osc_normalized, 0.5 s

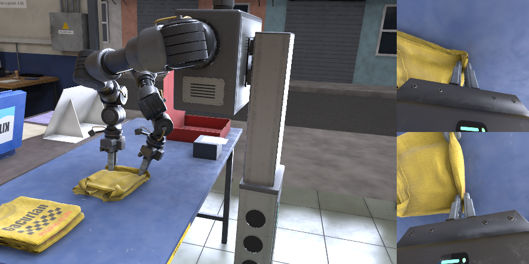R 339 -17 823, 34 13 -93, 5 -99 -12, 8. L 471 -16 820, -1 13 -99, 5 -99 -13, 9. Base. Camera -223 999 1331, 31 -91 -28, -94 -33 4

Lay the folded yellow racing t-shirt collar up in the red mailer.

[0.001, 0.000, 0.055, 0.017, 0.005, -0.014, 0.87, 0.001, 0.007, 0.052, -0.001, -0.011, -0.013, 0.88, 0.000, 0.000, 0.000]
